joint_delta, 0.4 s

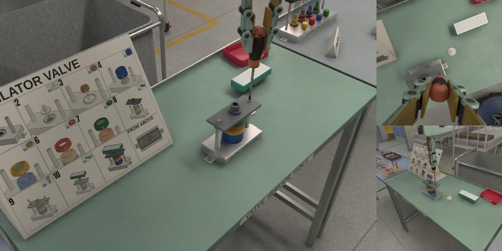R joints -25 40 77 0 63 55, 837 379 287, 0 0 -100, -49 -87 0, 31. Torso joints 156. Camera 379 1066 736, 53 -54 -66, -71 -70 0

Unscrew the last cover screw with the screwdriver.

R501498508502492100469
